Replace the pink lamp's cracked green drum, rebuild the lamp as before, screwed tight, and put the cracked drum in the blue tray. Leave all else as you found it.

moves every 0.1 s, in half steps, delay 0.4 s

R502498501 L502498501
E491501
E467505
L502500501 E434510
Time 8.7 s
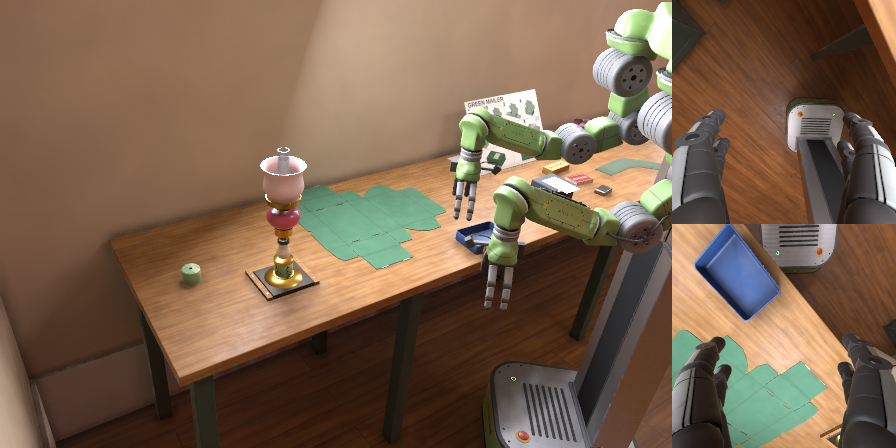C532 R608701612500600500485500401126t518426647i518574647m482574647r482426647e683653621 L612710522500600500515500599126t518574647i518426647m482426647r482574647e687665525

R502500500 E401515
E376519
E365521
E370520
E390517
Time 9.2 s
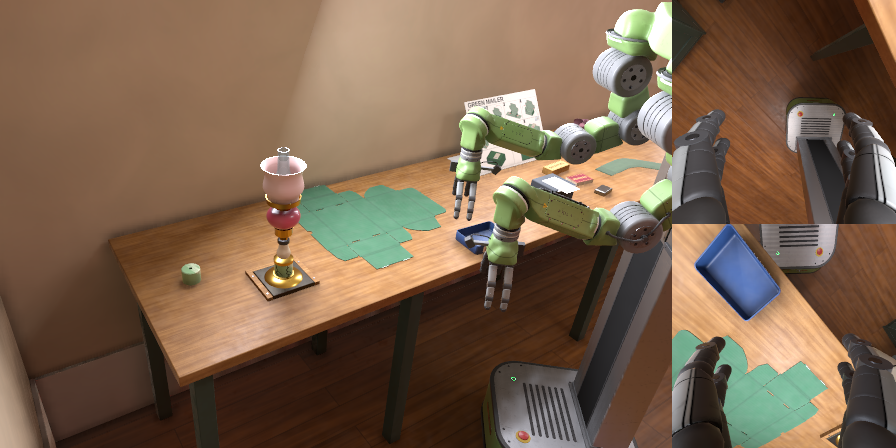C532 R608701612500600500485500401126t518426647i518574647m482574647r482426647e683653621 L612710522500600500515500599126t518574647i518426647m482426647r482574647e687665525

E422512
hold
hold
hold
hold
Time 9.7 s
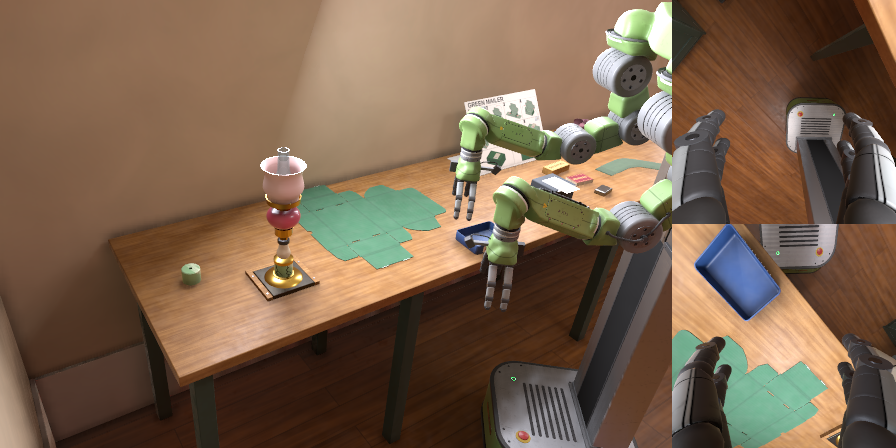C532 R608701612500600500485500401126t518426647i518574647m482574647r482426647e683653621 L612710522500600500515500599126t518574647i518426647m482426647r482574647e687665525

hold
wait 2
R505498509500514500500t500505500i500495500m500495500r500505500 L485508520511512501500t500495500i500505500m500505500r500495500
R508496519500532500500t500510500i500490500m500490500r500510500 L468518541522526502500t500489500i500511500m500511500r500489500
R508496529500546500500t500511500i500489500m500489500r500511500 L461524560534536504500t500489500i500512500m500512500r500488500
R509494534500556500500t500509500i500489500m500489500r500511500 L459524577543544506500t500491500i500510500m500510500r500490500
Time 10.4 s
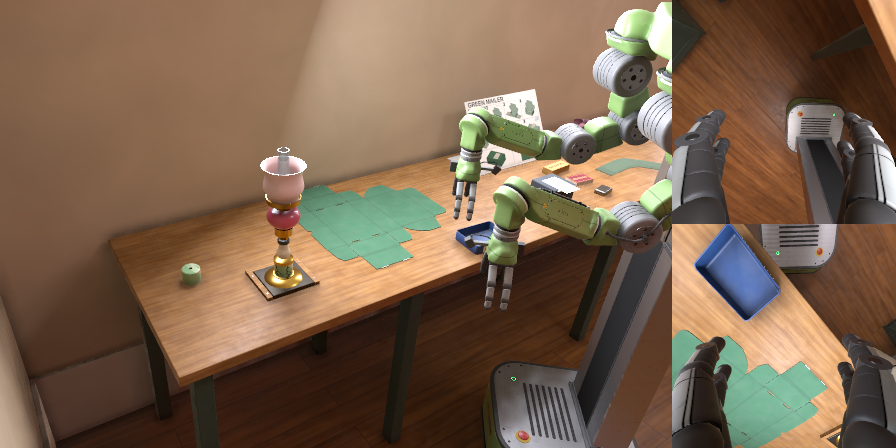C532 R608701612500600500485500401126t518426647i518574647m482574647r482426647e683653621 L612710522500600500515500599126t518574647i518426647m482426647r482574647e687665525

R512494537500562500500t500507500i500489500m500489500r500511500 L464518583547546511500t500494500i500504500m500504500r500496500
R511494540500562500500t500505500i500489500m500489500r500511500 L471512582551546516500t500501501i500503501m500503501r500497501
R513494538500562500500t500505500i500489500m500489500r500511500 L476504578553542522500t500495501i500516501m500516501r500484501
R512494537500562500500t500506500i500489500m500489500r500511500 L476494576554538526500t500501499i500501499m500501499r500499499
R512492537502562499500t500508500i500489500m500489500r500511500 L478484572553534532500t500497500i500503500m500503500r500497500
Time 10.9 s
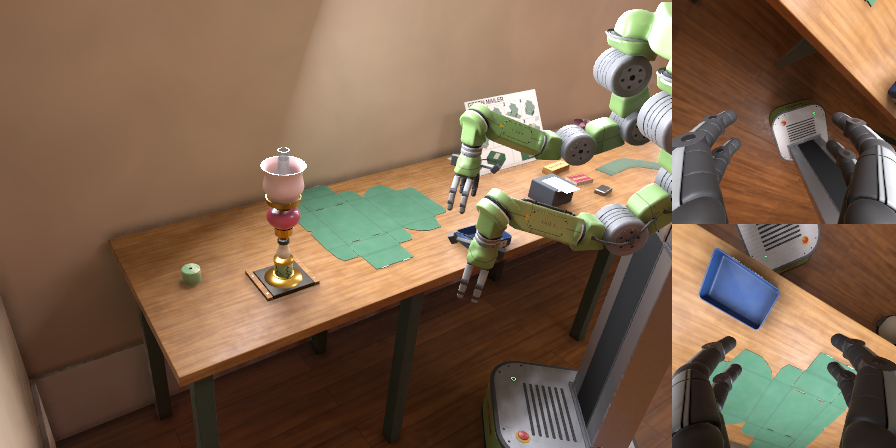C532 R610700619500600500449500414104t518440647i518559647m482559647r482441647e685654622 L603716538502596528544475586104t518560647i518440647m482440647r482560647e679667525

R510494538502562499500t500509500i500490500m500490500r500510500 L478478566553528534500t500501499i500493499m500493499r500507499
R510494538500562500500t500509500i500496500m500496500r500504500e502500506 L478470559554522539500
R512494537500562500500t500509500i500497500m500497500r500503500 L479462550555516543500
R512494537500562500500t500503500i500499500m500499500r500501500 L480456539552508546500
R510492535500562500500t500503499i500488498m500488498r500512498e504494505 L480454529550502547500
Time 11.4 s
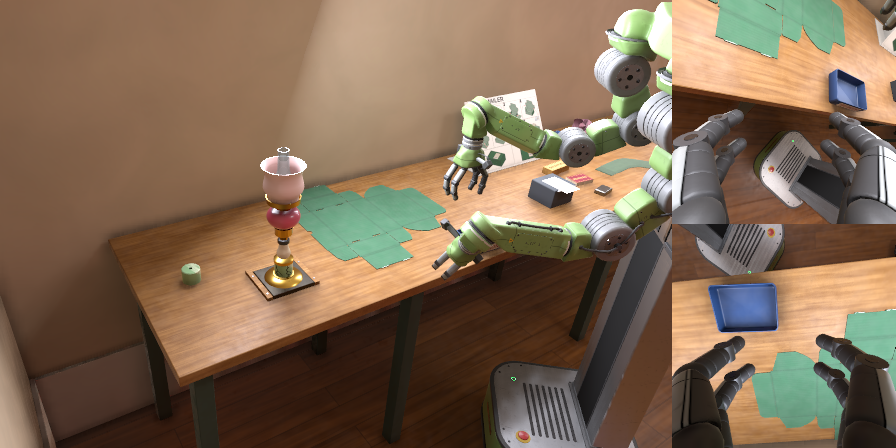C532 R613699629500600500409500458076t518450647i518542647m482542647r482458647e686657624 L595714560500573569578457545096t518558647i518446647m482446647r482554647e672670524

R510494535502562499500i500499500m500499500r500501500e502488506 L481452518549494548500e504510499
R510494535502560499500t500506499i500494499m500494499r500506499e502492506 L485452507546486548500
R509494531501550502500t500502500i500505500m500505500r500495500e499498506 L497460500535482541500e520512502
R508496522501536502500 L506470495525484531500
R504496512500520500500 L507482497514490517500
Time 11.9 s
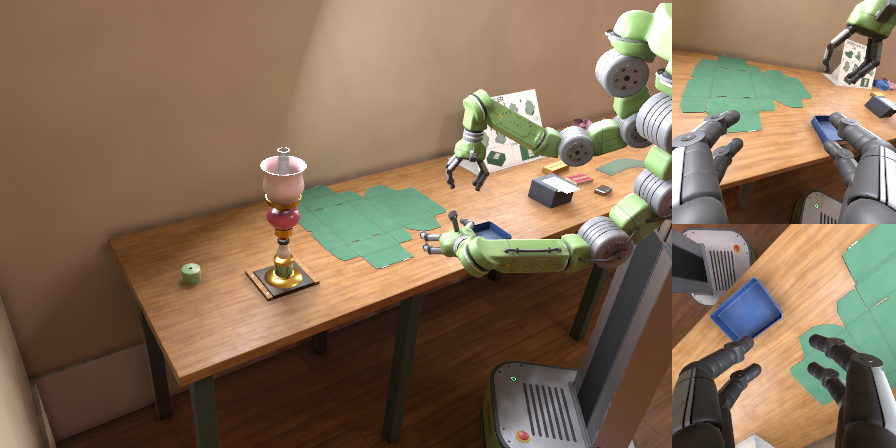C532 R615697639500600499401500517058t518460647i518533646m482533646r482467646e687657626 L588702572487530595596478520100t518558647i518442647m482442647r482558647e672675523

hold
hold
R502500499
hold
hold
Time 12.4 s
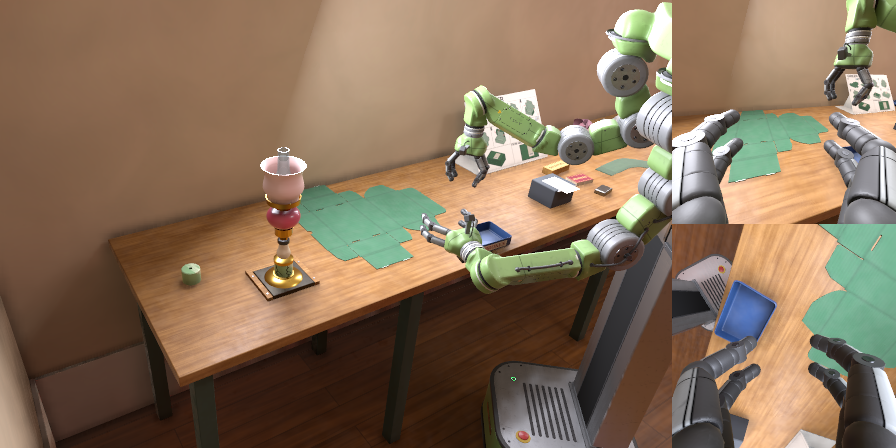C532 R616696645500600500413500550059t518462646i518537646m482537646r482463646e688656627 L587693572472501596596500528100t518558647i518442647m482442647r482558647e679677524

L504498499
R504498499 L506498501
hold
R503498500
L502498499
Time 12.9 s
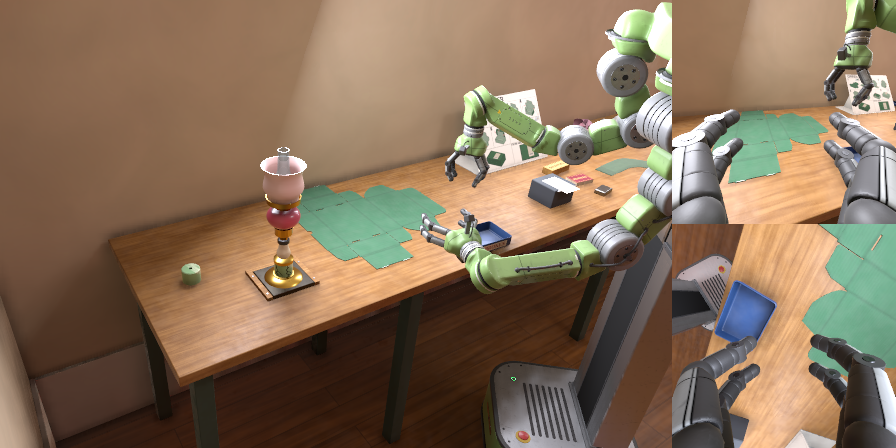C532 R616697645500600500413500549059t518462646i518538646m482538646r482462646e688656627 L587694572472500596596500528100t518558647i518442647m482442647r482558647e679677524

hold
B501501499
B503505498
B507511495
B512518492
B516523490
B519528488
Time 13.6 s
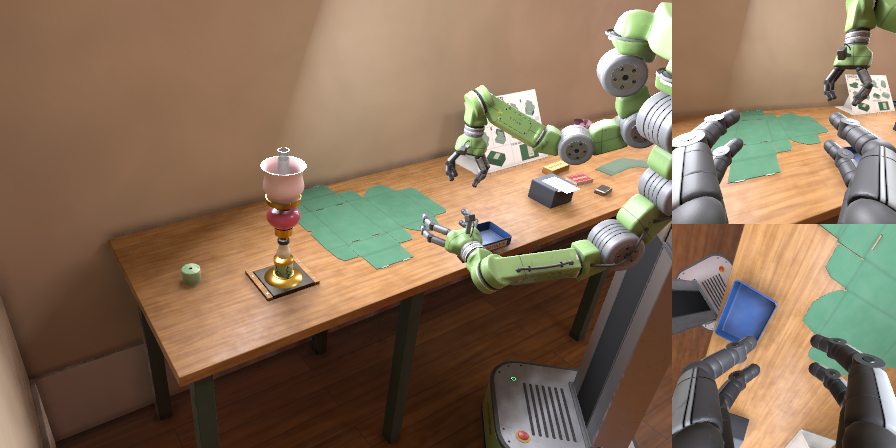C532 R617696645500600500413500549059t518462646i518538646m482538646r482462646e688656627 L587693572472501596596500528100t518558647i518442647m482442647r482558647e679677524

B522533486
B525538483
B528542481
B531546479
B534549478
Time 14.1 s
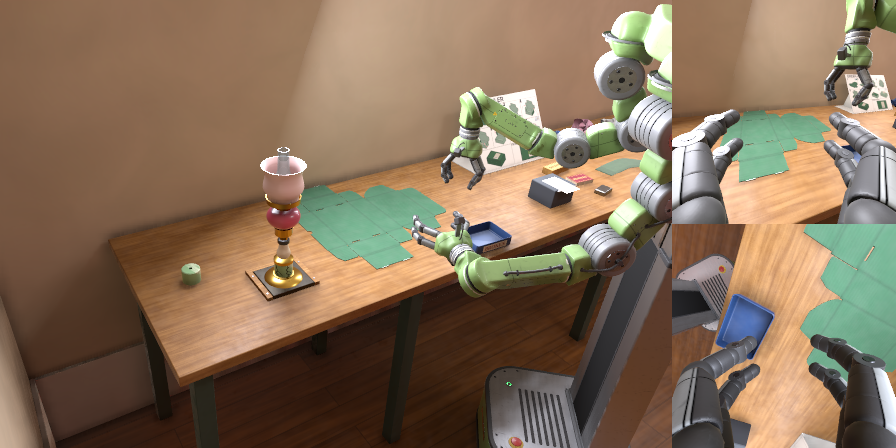C532 R611696640500600500415500552059t518462646i518538646m482538646r482462646e681656619 L579693567475501597597500525100t518558647i518442647m482442647r482558647e669677516

B536552477
B538555475
B539557474
B540558474
B540559474
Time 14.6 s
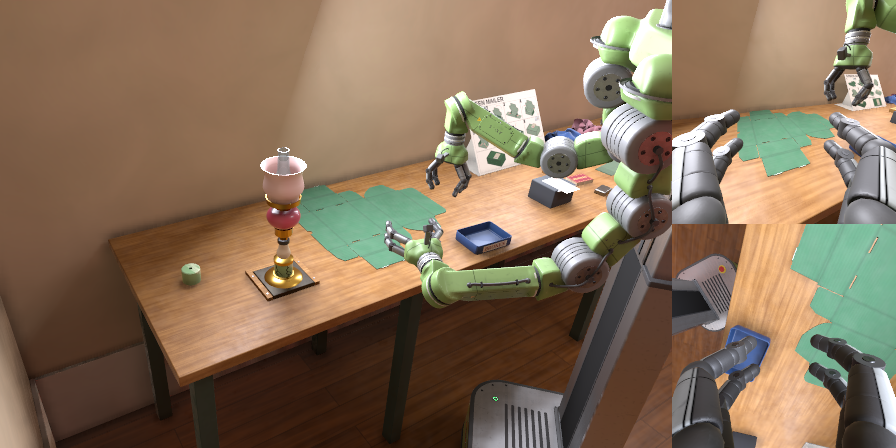C532 R597696627500600500419500558059t518462646i518538646m482538646r482462646e665656601 L560693557482501598598500518100t518558647i518442647m482442647r482558647e646677499

B540559474
B540558474
B540557474
B539556474
B538555475
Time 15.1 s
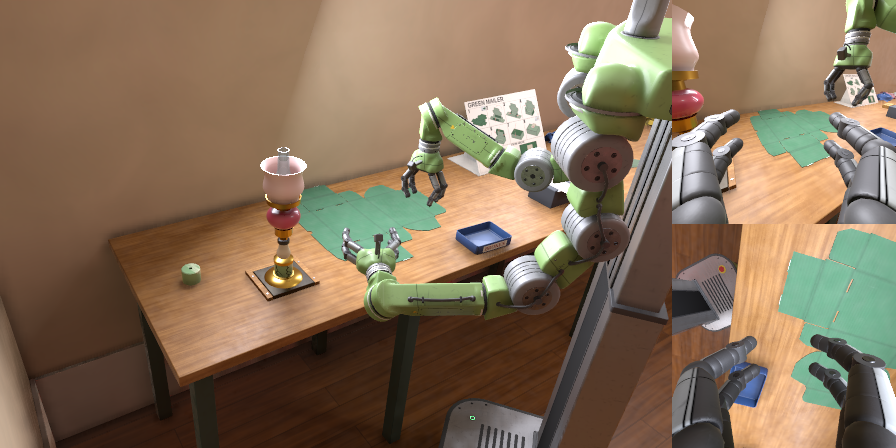C532 R575696611500600500425500566059t518462646i518538646m482538646r482462646e641656578 L532693545492500600600500508100t518558647i518442647m482442647r482558647e612677479

B535551477
B533548479
B530545480
B528542481
B525536483
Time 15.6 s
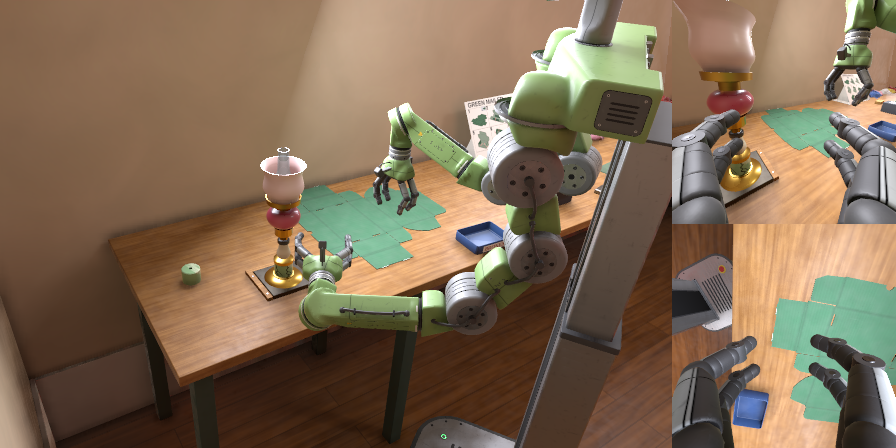C532 R553696597500600500432500573059t518462646i518538646m482538646r482462646e616656558 L503693536502500600600500498100t518558647i518442647m482442647r482558647e577677463

B521532486
B518527488
B514521490
B510515493
Le503508499 B506510496
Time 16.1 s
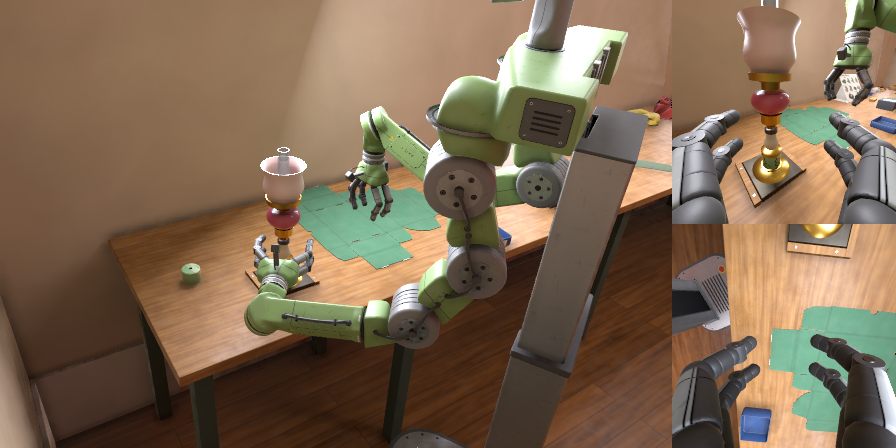C532 R535696588500600500437500578059t518462646i518538646m482538646r482462646e595656545 L481693531510500600600500490100t518558647i518442647m482442647r482558647e549677452

B503505498
hold
hold
hold
hold
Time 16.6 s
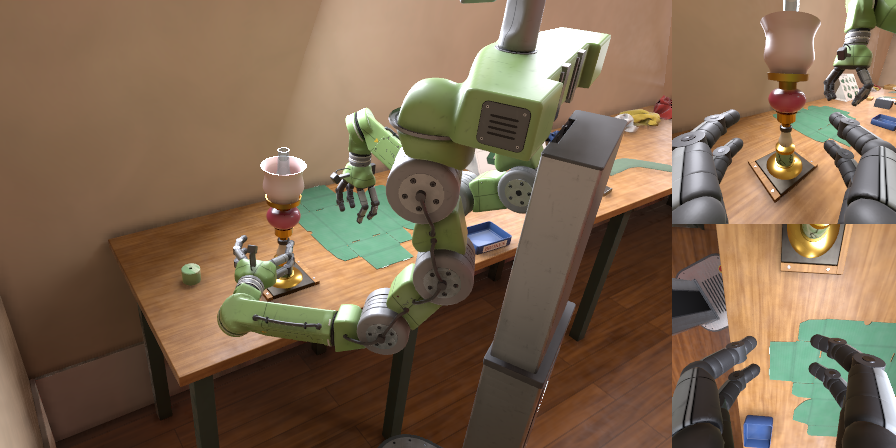C532 R527696585500600500440500580059t518462646i518538646m482538646r482462646e586656539 L471693529513500599599500487100t518558647i518442647m482442647r482558647e537677448

hold
hold
hold
hold
L507498522t500496500i500502500m500502500r500498500
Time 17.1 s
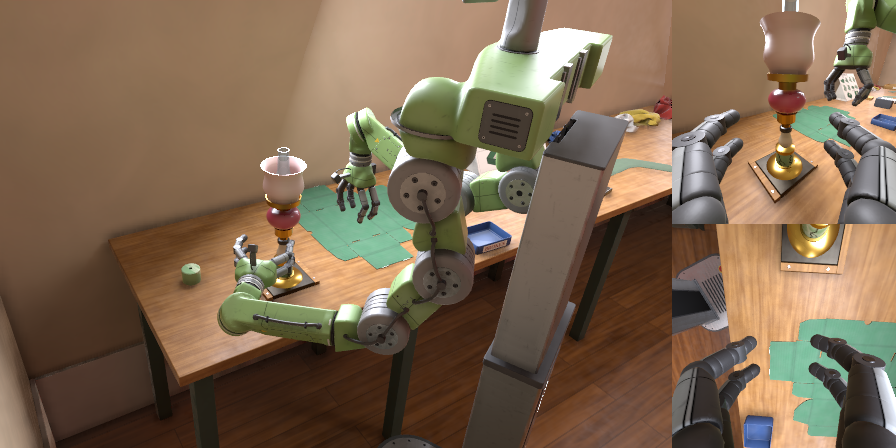C532 R528696585500600500440500580059t518462646i518538646m482538646r482462646e586656539 L471693529513501599599500487100t518558647i518442647m482442647r482558647e536677448

L512498547t500494500i500504500m500504500r500496500
L515498571t500489500i500513501m500513501r500487501
L518500586t500500501i500502500m500502500r500498500
L519498593t500494500i500511500m500511500r500489500
L520498592t500504499i500496499m500496499r500504499
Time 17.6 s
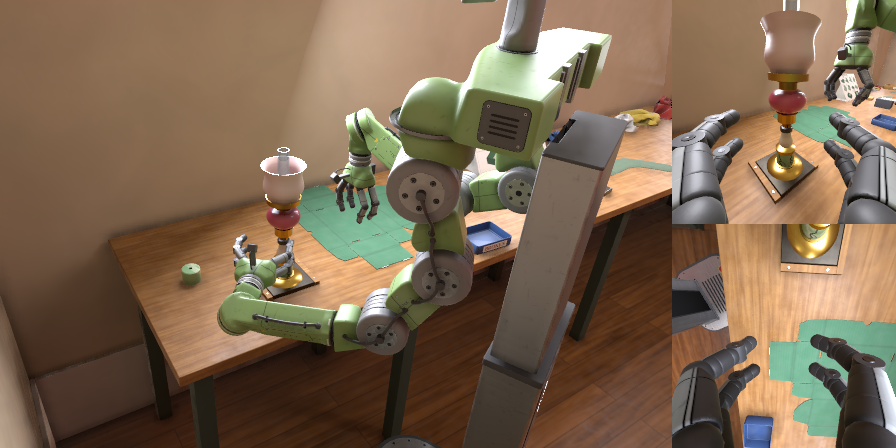C532 R528696585500600500440500580059t518462646i518538646m482538646r482462646e585656539 L472693531513500599599500487099t518557647i518443647m482443647r482557647e536677449

L517498584t500503499
L515498571
L511498553i500497500m500497500r500503500
L506498532
L504498513
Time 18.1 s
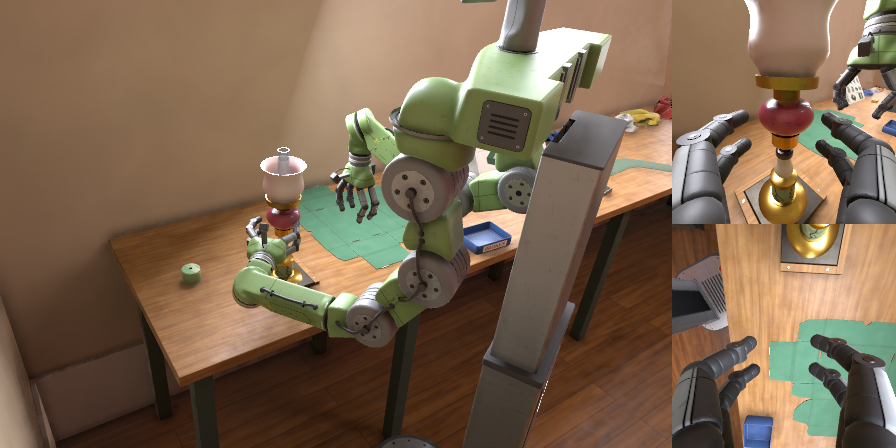C532 R527696585500600500440500580059t518462646i518538646m482538646r482462646e585656539 L476693554513500599599500487081t518549647i518453647m482453647r482547647e533677454

hold
L501498498
hold
hold
hold
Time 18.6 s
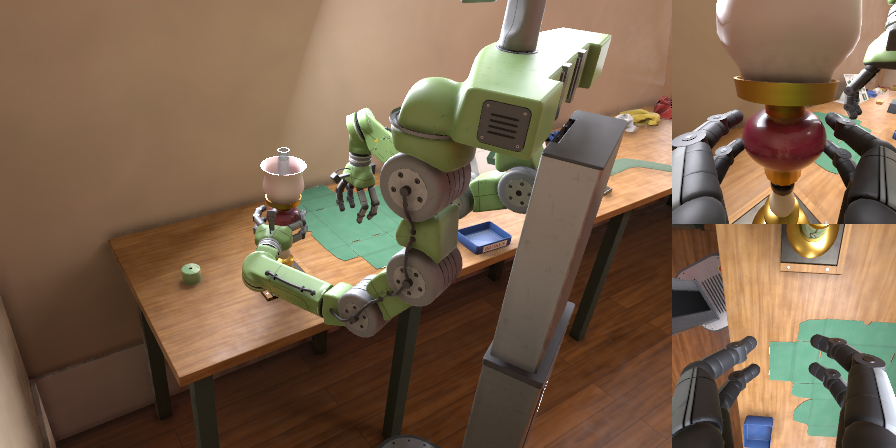C532 R528696585500600500440500580059t518462646i518538646m482538646r482462646e586656539 L478693567513500599599500487092t518554646i518446647m482446647r482554647e529677458

hold
L499498497
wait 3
Lt500492500i500506500m500506500r500494500
Lt500486500i500511500m500511500r500489500
Li500512500m500512500r500488500
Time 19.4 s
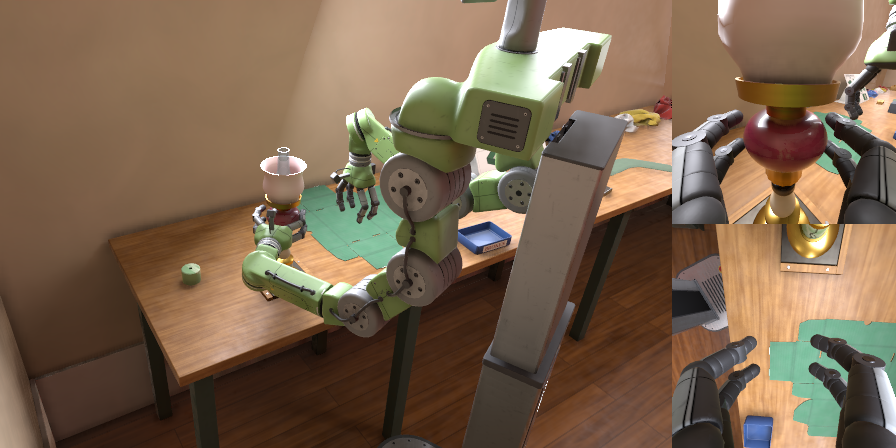C532 R528696585500600500440500580059t518462646i518538646m482538646r482462646e586656539 L478693567513500599599500487092t518554646i518446647m482446647r482554647e529677458

Lt500504500i500512500m500512500r500488500
Lt500500501i500507500m500506500r500494500
Lt500488500i500520498m500518498r500481498
Lt500477497i500534493m500532493r500466493
Lt500476497i500536492m500534492r500462492
hold
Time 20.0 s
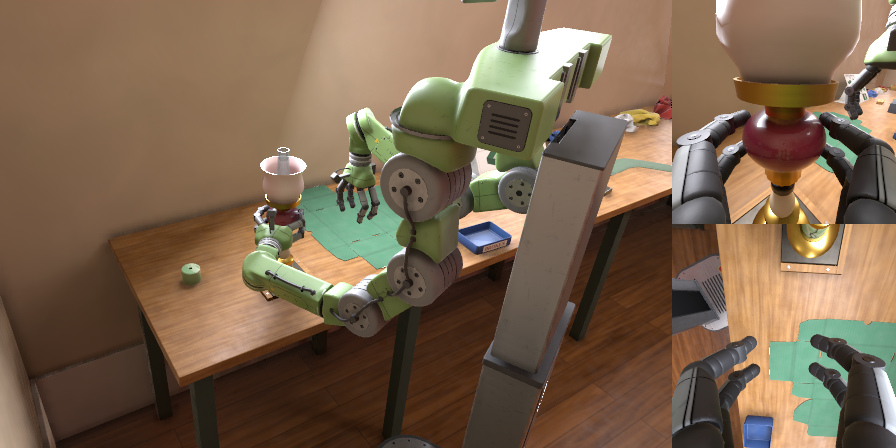C532 R528696585500600500440500580059t518462646i518538646m482538646r482462646e586656539 L478693567513500599599500487077t519548647i518455647m482457647r482545647e529677458

Lt499478497i500536492
L501496498
L501492498t499479497
L501484498
L501472498
L501464498
L501460498
L497456492502498501500
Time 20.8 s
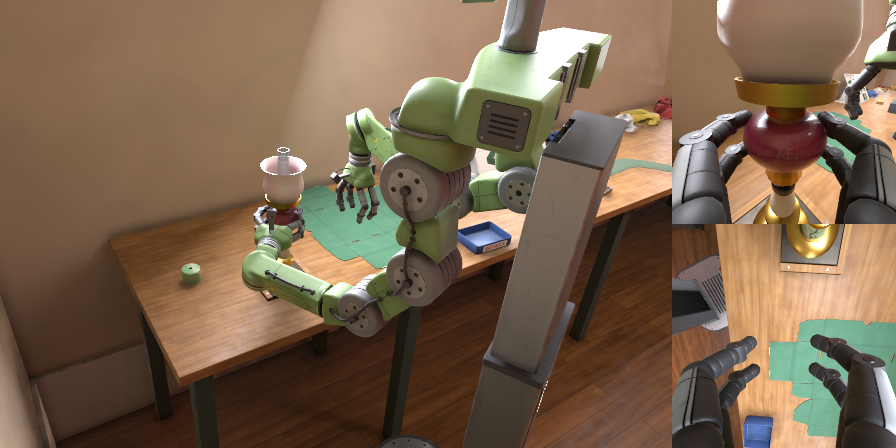C532 R527696585500600500440500580059t518462646i518538646m482538646r482462646e586656539 L478693567513501599599500487071t520545647i518457647m482459646r482543647e529677458

L490456481502496501500
R494496495500498500500 L477468466500492500500
R478492491500494500500 L463482449503486499500
R459486483500490500500 L456494438503484499500
R442480477502486501500 L454498437500484500500i501536492m501533492r501464492
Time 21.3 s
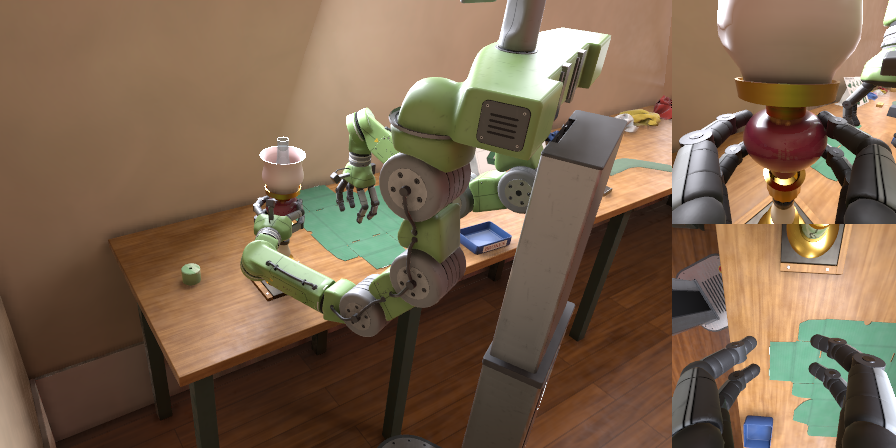C532 R528696585500600500440500580059t518462646i518538646m482538646r482462646e586656539 L477685567512500599599500488071t520544647i518457647m482459646r482543647e531676457

R434478475502484501500 L453496439500482500500
R432480475500484500500e452476513 L454498437500482500500e506504492
R432484475499484502500e451476511 L456494438502484501500e508500489
R432486475499484502500e450484510 L456496438502484501500e506498489
R433490474501486503500e448490509 L456496438500482500500e505500491
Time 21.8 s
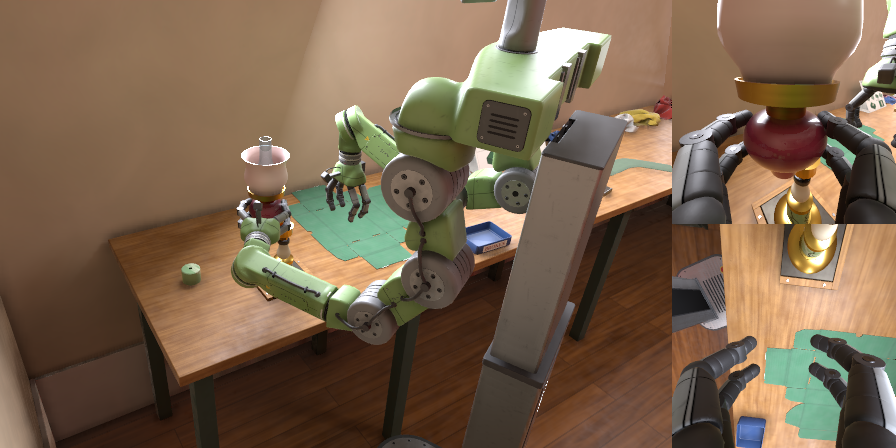C532 R519694582500600500434500575059t518462646i518538646m482538646r482462646e580654541 L467681553500500600600500500071t520544647i518457647m482460646r482543647e534676453

R431494473501486503500e447490506 L456496438500482500500e504502493
R432496475499486502500 L458496442502484501500i501535492m501533492r501464492e500500496
R432496475499488502500 L462496448500486500500t498479497i501535492m501533492r501464492e497498496
R435504477501488503500 L467496456500486500500i501535492m501533492r501464492e497498496
R443518479501490503500 L473496461500488500500i501535492m501533492r501464492
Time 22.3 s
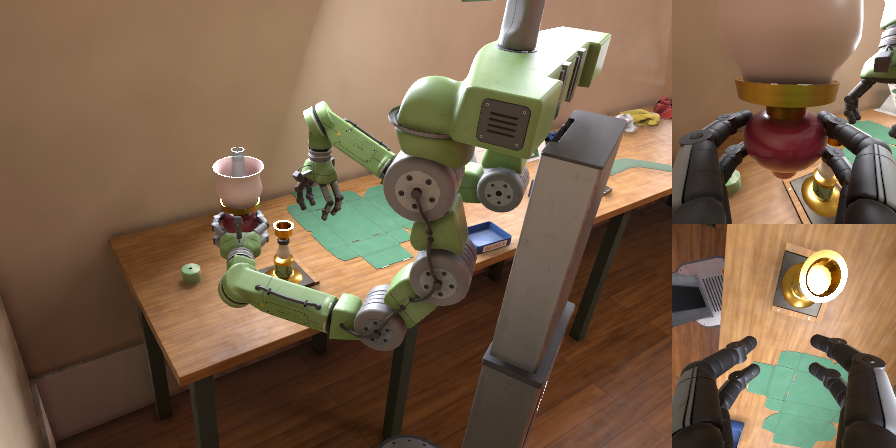C532 R499690575501600500424501565059t518462646i518538646m482538646r482462646e566649544 L453681536484500599599500516071t520544647i518457647m482460646r482543647e536676449

R463532485501492503500 L480496469500492500500i501535492m501533492r501464492
R485544494 L486494479499494502500i501535492m501533492r501464492
R498548499 L495494488i502535492m502533492r502464492
R504540500 L500496496502498501500i502535492m502533492r502464492
R506524501 L503496499i502535492m502533492r502464492
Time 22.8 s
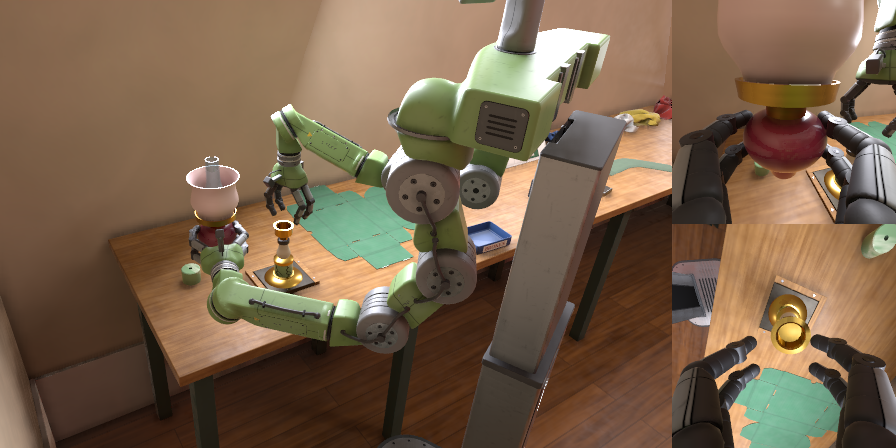C532 R480692569501600500417501556059t518462646i518538646m482538646r482462646e552647545 L442681523471500596596499529071t519544647i518457647m482459646r482543647e536676448

R504510500 Li502535492m502533492r502464492
Li502535492m502533492r502464492
Li502535492m502533492r502464492
R504498500 Li502535492m502533492r502464492
Li502535492m502533492r502464492
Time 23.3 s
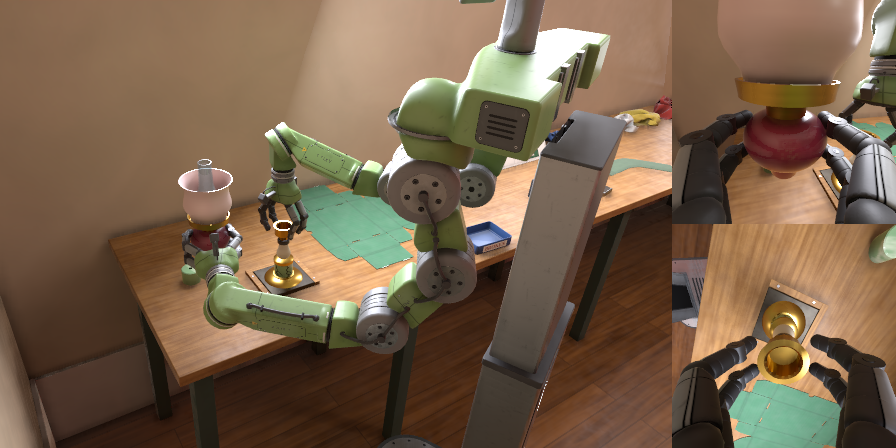C532 R478703568500600500416500554059t518462646i518538646m482538646r482462646e551652545 L440681519468500595595500532071t519544647i518457647m482459646r482543647e536676448

Li502535492m502533492r502464492
R505498503 L506494501i502535492m502533492r502464492
Li502535492m502533492r502464492
Li502535492m502533492r502464492
Li502535492m502533492r502464492
Li502535492m502533492r502464492
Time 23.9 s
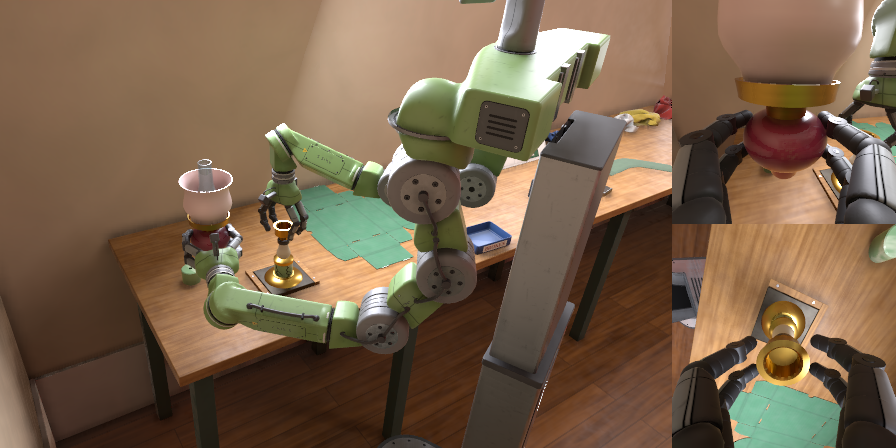C532 R478703568500600500416500554059t518462646i518538646m482538646r482462646e551653545 L440681519468500595595500532071t519544647i518457647m482459646r482543647e536676448

Rt500503500i500498500m500498500r500502500 Li502535492m502533492r502464492
R504498497t500508500i500492500m500492500r500508500 Li502535492m502533492r502464492
R504500497t500512500i500488500m500488500r500512500 Li502535492m502533492r502464492
Rt500512500i500488500m500488500r500512500 Li502535492m502533492r502464492
Rt500510500i500489500m500489500r500511500 Li502535492m502533492r502464492
R503498499t500506498i500492498m500492498r500508498 Li502535492m502533492r502464492
Rt500513496i500482494m500482494r500518494 Li502535492m502533492r502464492
Rt500516494i500477491m500478491r500522491 Li502535492m502533492r502464492
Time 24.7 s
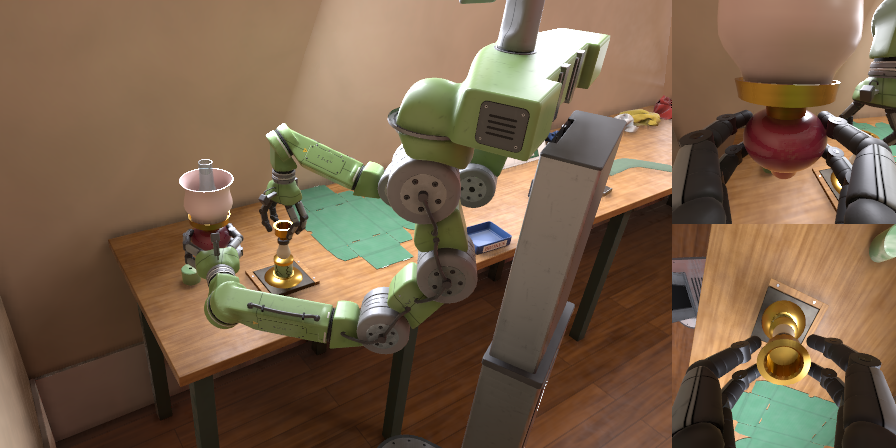C532 R478703568500600500416500554045t518470646i518531646m482531646r482469646e551653545 L440681520468500595595500532071t519544647i518457647m482459646r482543647e536676448

Ri500479492m500479492r500521492 Li502535492m502533492r502464492
R503496499500498500500 Li502535492m502533492r502464492
R503496499500494500500 Li503535492m503533492r503464492
R503496499500486500500 Li503535492m503533492r503464492
R503496499500472500500 Li503535492m503533492r503464492
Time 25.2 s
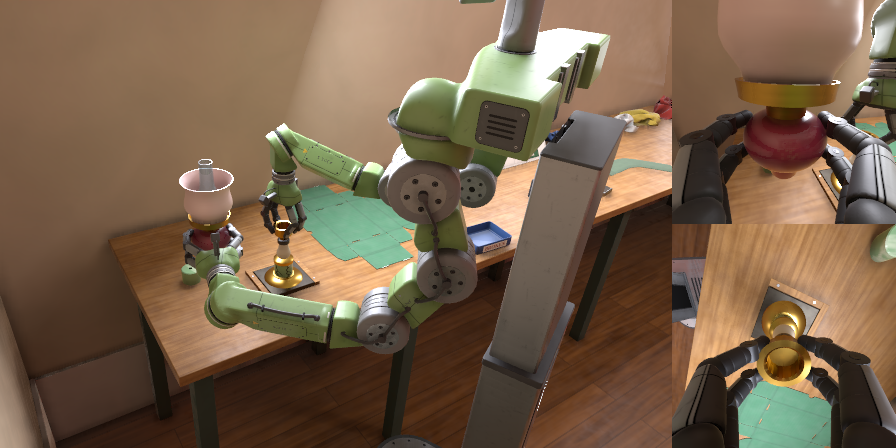C532 R478703568500600500416500554029t519478646i518523646m482522645r482477646e551653545 L440681520468500595595500532071t519544647i518457647m482459646r482543647e536676448

R503496499500434500500 Li503535492m503533493r503464492
R503496499500400500500 Li503535492m503533493r503464492
R503496499500384500500t499515494i500478492m500479492r500522492 Li503535492m503533492r503464492
R503496499500382500500t499518493i500475490m500476490r500525490 Li503535492m503533492r503464492
R503496499500382500500t500520492i500472488m500472488r500529488 Li503535492m503533492r503464492
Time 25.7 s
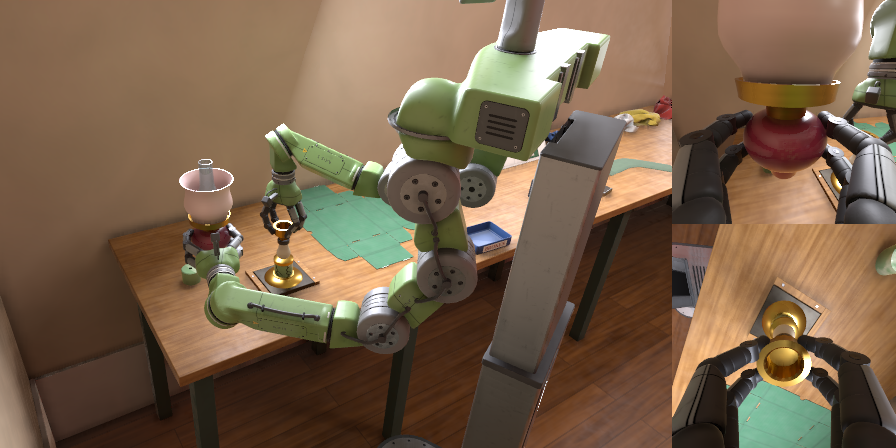C532 R478703568500600500408500538029t519478646i518523646m482522645r482477646e551652545 L440681520468500595595500532071t519544647i518457647m482459646r482543647e536676448

R503496499500382500500t500521491i500470487m500471487r500530487 Li503535492m503533492r503464492
R503496499499382502500e500476500 Li503535492m503533492r503464492e497502501
R503496499499380502500 Li503535492m503533492r503464492
R503496499500380500500 Li503535492m503533492r503464492
R503496499502382501500 Li503535492m503533492r503464492
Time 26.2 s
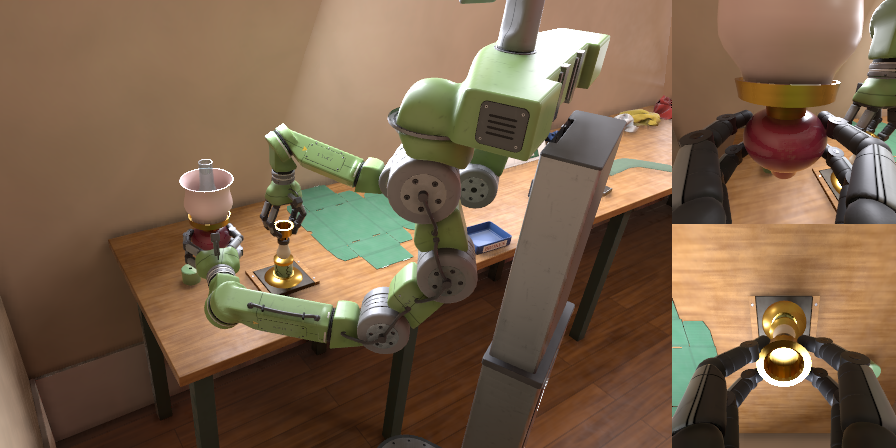C532 R478703568500600500423500436028t519478646i518522646m482522645r482478645e551649544 L440681520468500595595500532071t519544647i518457647m482459646r482543647e536676448

R503496499502382501500 Li503535492m503533492r503464492
R504496500500380500500 Li503535492m503533492r503464492
R504496500500380500500 Li503535492m503533492r503464492
R503496499500382500500e497492501 Li503535492m503533492r503464492
R503496499500382500500e497498501 Li503535492m503533492r503464492
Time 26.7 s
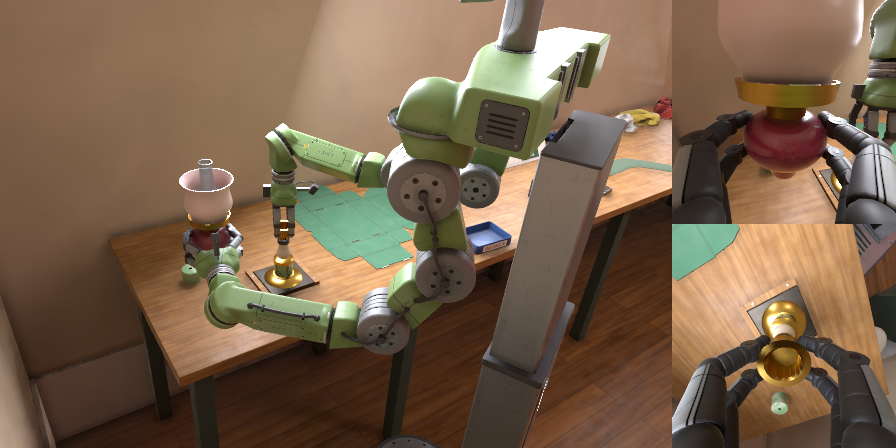C532 R478703568500600500525500403028t519478645i518522646m482522645r482478645e552644544 L440681520468500595595500532071t519544647i518457647m482459646r482543647e536676448

R504496500500382500500 Li503535492m503533492r503464492
R504496500499382502500e500498500 Li503535492m503533492r503464492
R503496499499380502500e499504502 Li503535492m503533492r503464492e497496501
R503496499502382501500e497504501 Li503535492m503533492r503464492
R503496499502382501500 Li503535492m503533492r503464492
